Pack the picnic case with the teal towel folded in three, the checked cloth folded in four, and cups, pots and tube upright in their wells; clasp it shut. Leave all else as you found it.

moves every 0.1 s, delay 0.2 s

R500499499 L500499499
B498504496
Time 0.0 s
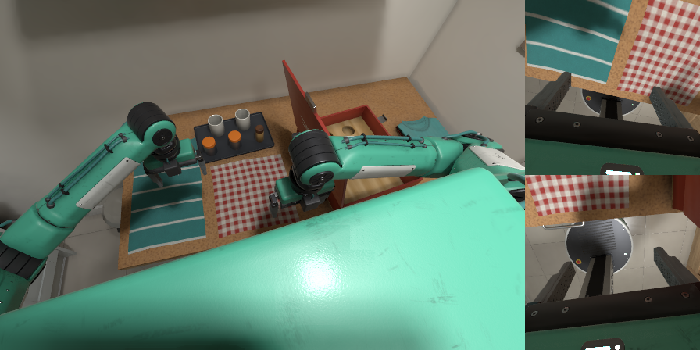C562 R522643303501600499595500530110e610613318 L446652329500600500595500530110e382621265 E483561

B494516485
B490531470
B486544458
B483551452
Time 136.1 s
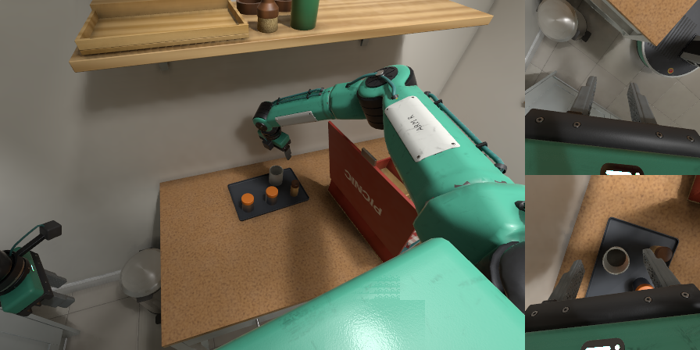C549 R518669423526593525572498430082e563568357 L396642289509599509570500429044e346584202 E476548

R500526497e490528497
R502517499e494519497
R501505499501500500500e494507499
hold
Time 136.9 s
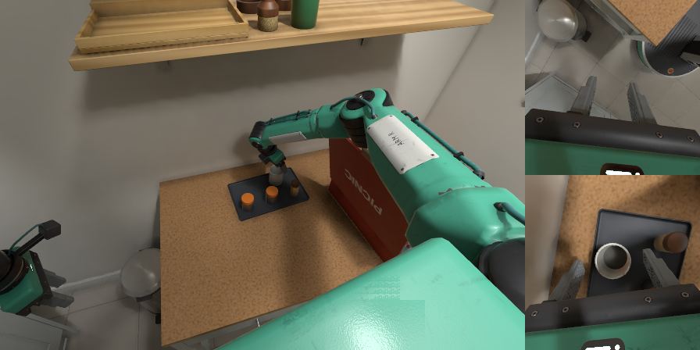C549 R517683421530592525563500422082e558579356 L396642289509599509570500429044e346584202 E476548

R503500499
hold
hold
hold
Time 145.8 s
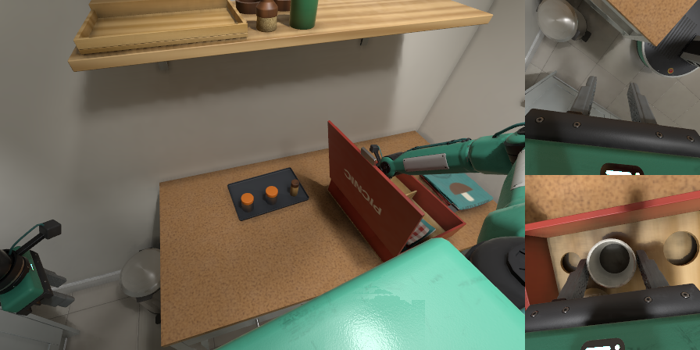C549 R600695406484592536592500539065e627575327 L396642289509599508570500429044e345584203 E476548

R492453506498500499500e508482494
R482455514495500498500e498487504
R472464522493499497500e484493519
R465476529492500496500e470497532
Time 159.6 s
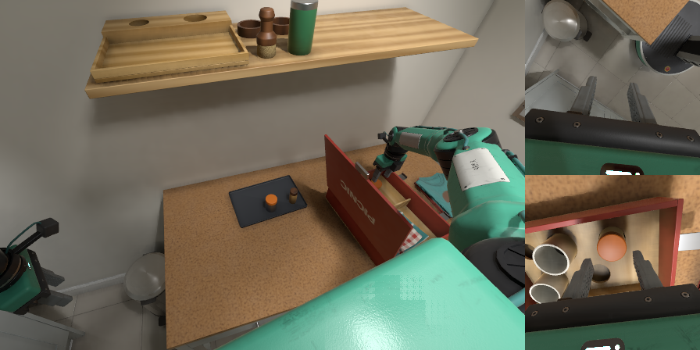C549 R623696415500600500592500540055e607591339 L396640289509599509570500429044e345585203 E476548

R499483498e490489502 L500485499e500481502
Re492496503 L499492498
L500498498
R499499499500500500500
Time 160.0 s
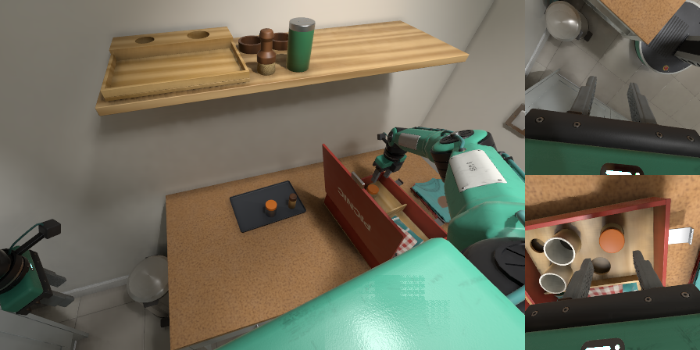C549 R623697416500600500592500539055e605592339 L396642289509599509570500429044e345585203 E476548

hold
hold
R489495503501504500500
R476492508502507500500
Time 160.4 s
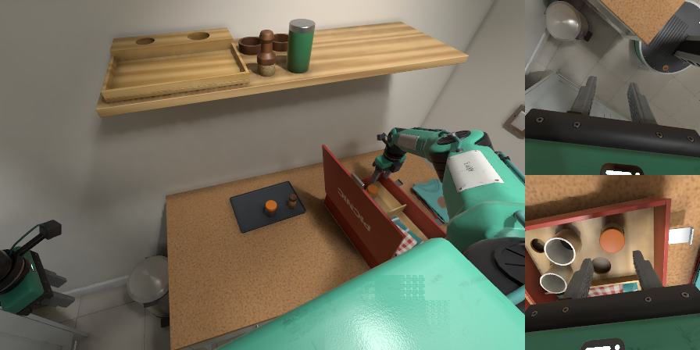C549 R623697416500600500592500539055e605592339 L396642289509599508570500429044e345584202 E476548

R464489513502510500500
R457487517503512500503
R452486520504513500500
R451486520504514500500
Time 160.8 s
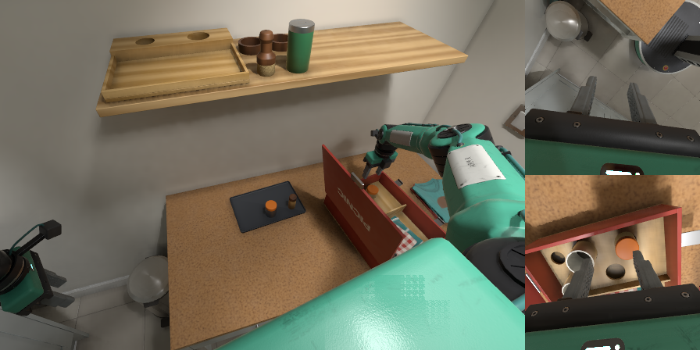C549 R612695420500600502596499529055e604589341 L396642289509599509570500429044e345584203 E476548

R451486520503514500500e472492515
R450485520503515500500
R449485521504515500500
R450486519504514500504
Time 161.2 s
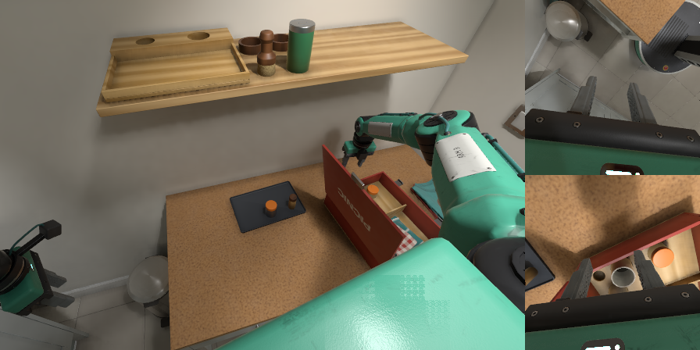C549 R592689429501600507600498509058e597584346 L396642289509599508570500429044e345584202 E476548

R451486519503514500500
R451486519503514500500
R450487515504514500500
R448488508504514499500
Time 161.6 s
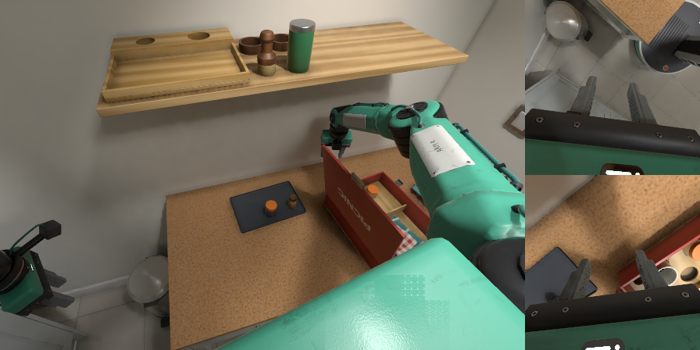C549 R571684438503599511599498487062e584583351 L396642289509599509570500429044e345584202 E476548

R448490497503513500500
R448492488503511500504
R450493482503509500500
R450495478502509500500
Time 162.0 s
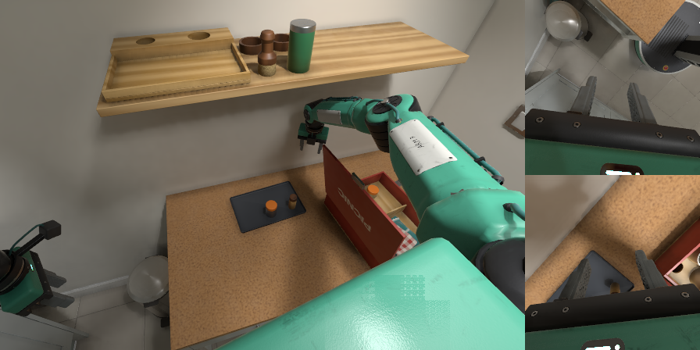C549 R550680441507599515595498468062e572581354 L396642288509599508570500429044e346584202 E476548

R451497475502509500500
R454501472502509500500e485496502
R462509465501506500500e495505499
R470516460501503501504
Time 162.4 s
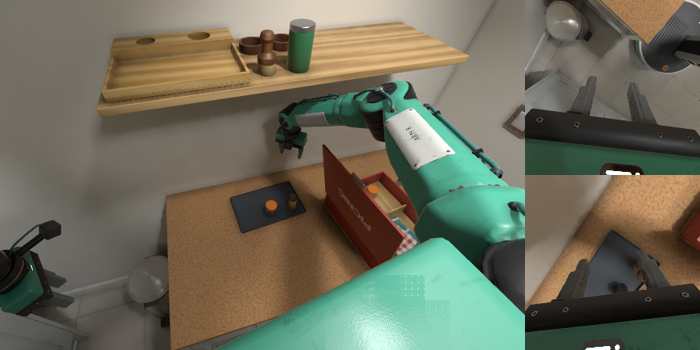C549 R528679432510598518590499456066e567575356 L396642288509599509570500429044e345584202 E476548

R480523456
R486526454
R489528453
R489529454e497516498
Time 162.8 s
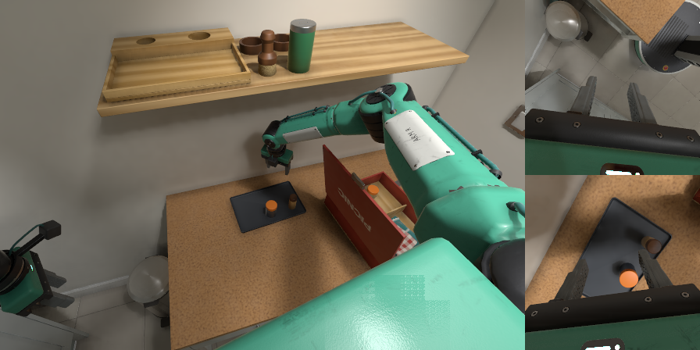C549 R517687415510598519588500452070e567576356 L396642288509599509570500429044e346584202 E476548

R490531461e498526495
R492532470e497530493
R497530483
R500525493
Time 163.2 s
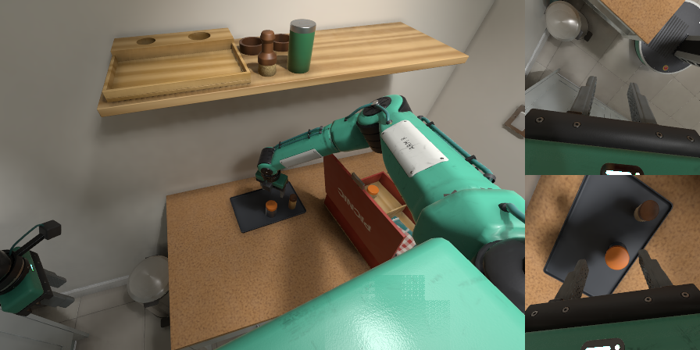C549 R512700398510598519588500452070e568582355 L396642289509599509570500429044e346584202 E476548

R501514499
hold
R501499500
hold
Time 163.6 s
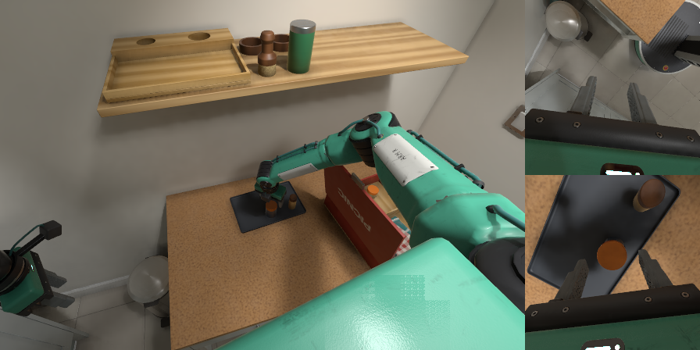C549 R511709395510598518588500452070e565590352 L396642289509599509570500429044e346584202 E476548

hold
hold
hold
R502500500
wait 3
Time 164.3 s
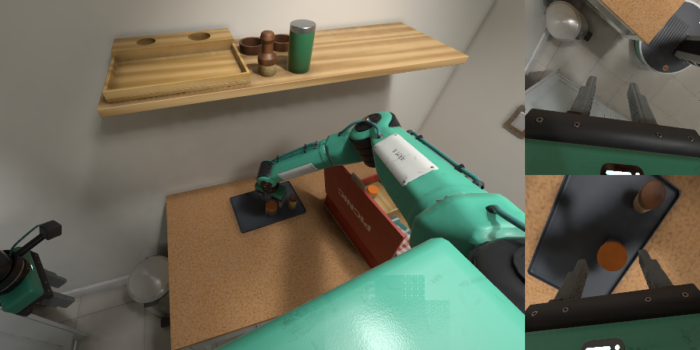C549 R512709395510598518588500452070e565590352 L396642289509599509570500429044e346584202 E476548

R499513498
R497527497
R498531496
R499523499e484518494
R501512499
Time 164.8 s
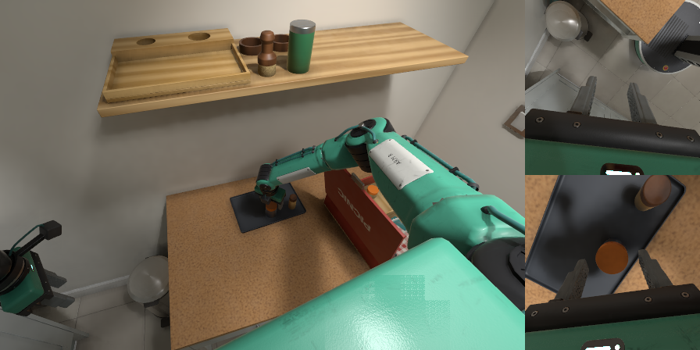C549 R511715395510598518588500452070e563595351 L396642289509599509570500429044e346584202 E476548

R500503499
hold
R501499499500501500470 L501499499
hold
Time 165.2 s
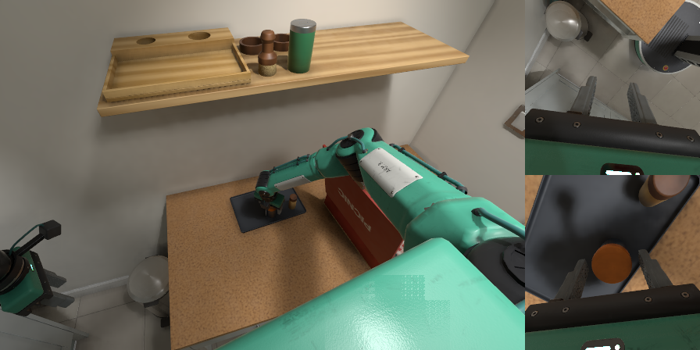C549 R511721395510598518588500452070e559599350 L396642289509599509570500429044e346584202 E476548

R501499499500500500500
hold
R501497499
R501487499
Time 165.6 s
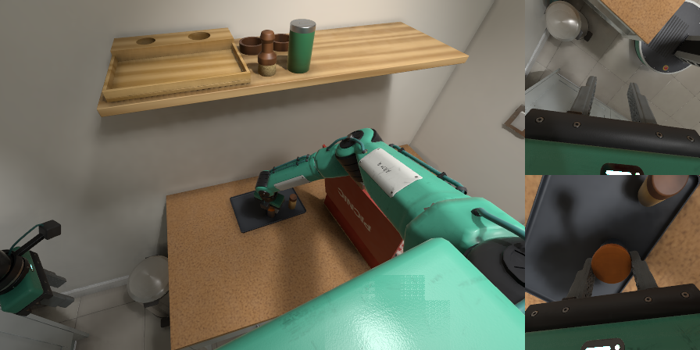C549 R511721395510598518588500452048e559599350 L396642289509599509570500429044e346584202 E476548

R501474500500500500490
R501461500
R502453500e515469510
R503449506e515467509
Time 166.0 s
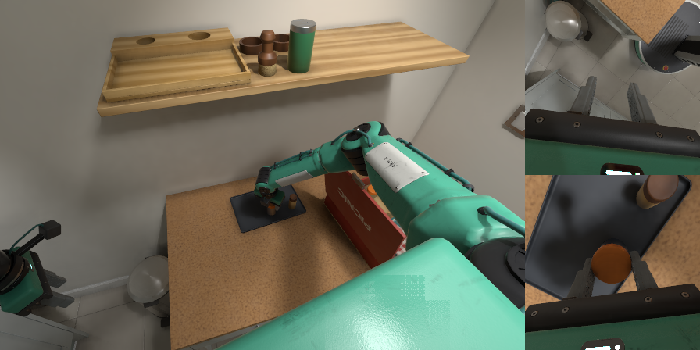C549 R511714395510598518588500452047e562596351 L396642289509599509570500429044e346584202 E476548

R505450515e514470506
R509458527e508479504
R512464537
R514472543
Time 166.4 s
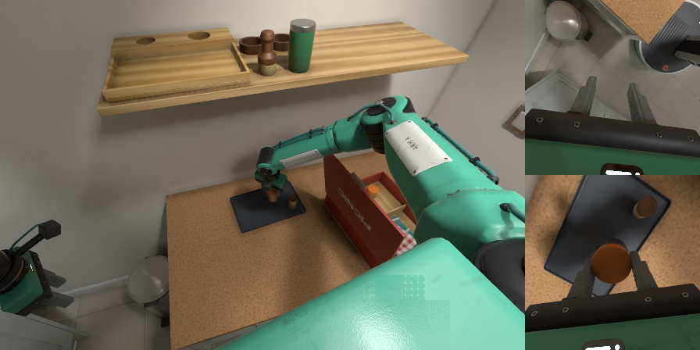C549 R512694399510598518588500452047e569582354 L396642289509599509570500429044e346584202 E476548

R514476546
R518480545
R524482543
R533487538501497500500e497505500
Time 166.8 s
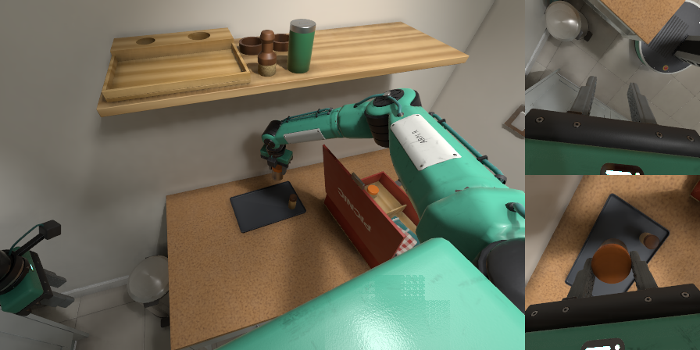C549 R517683418510598517588500452047e570578355 L396642289509599509570500429044e346584202 E476548

R540492533501494500500e501505499
R546496527501493500500e506508498
R549500522501493500500e508510497
R551502520501493500500
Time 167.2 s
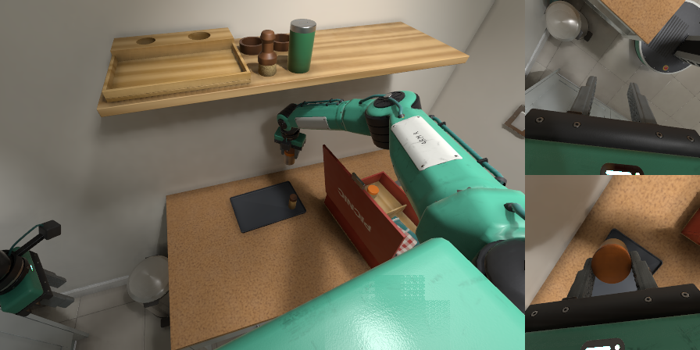C549 R532679434509598518590500457047e571579355 L396642288509599509570500429044e346584202 E476548

R551501519501493500500
R550502516500493499500
R552502511500492499500
R550504498500490500500
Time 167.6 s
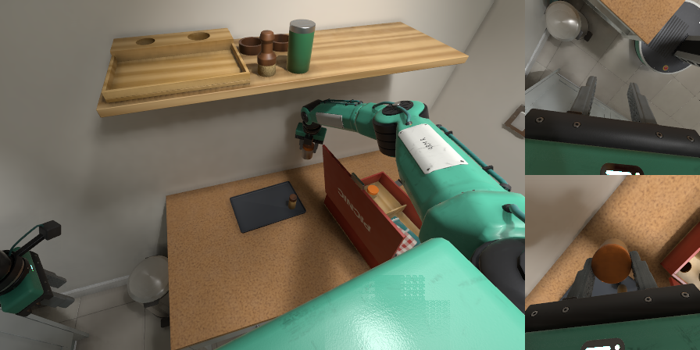C549 R552680443507598520594500466047e575583353 L396642288509599509570500429044e345584202 E476548

R550504485501488500500
R545505473501487500500e550490488
R542505465500486500500
R538506462500486500500
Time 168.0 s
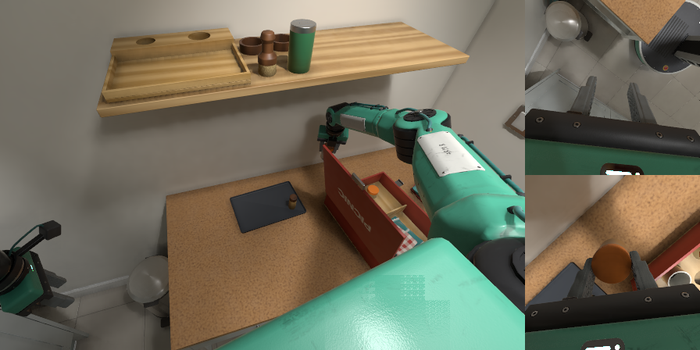C549 R573683441504598521598500481047e586586349 L396642288509599508570500429044e346584202 E476548

R536506462500487500500
R536507462500487500500
R537507461500486500500e536493477
R538507461500486500500
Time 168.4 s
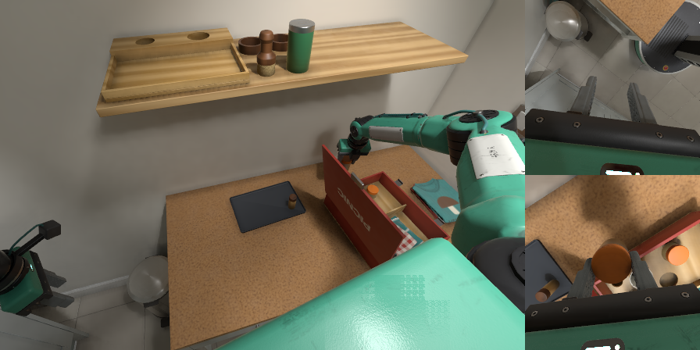C549 R589686426500598521600500501047e608581341 L396642289509599509570500429044e345584202 E476548

R537506461499487500500
R537507461499487500500
R536507462500487500500
R536512463500487500500
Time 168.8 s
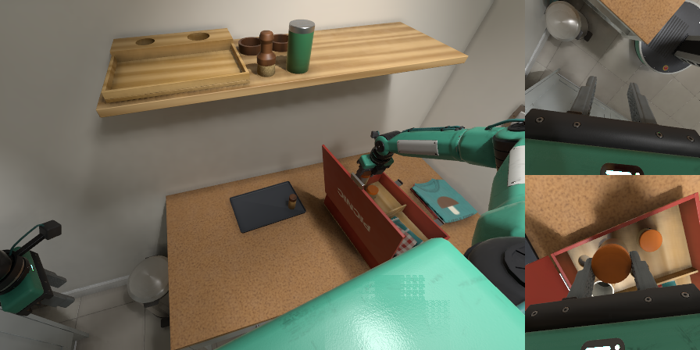C549 R605689411496598520598500521047e623578330 L396642289509599509570500429044e345584202 E476548

R532518467500488500500
R521528477500492500500
R509535489e489520508
R501533496e484521513
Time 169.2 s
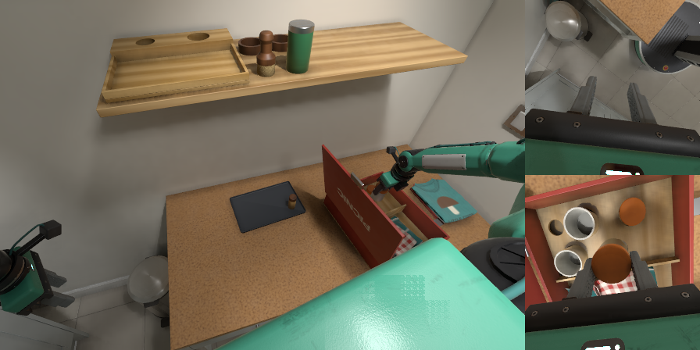C549 R619696397492598519592500538047e632577320 L395642289509599509570500429044e345584203 E476548

R500523499
R500511498
R500502498
R500498498
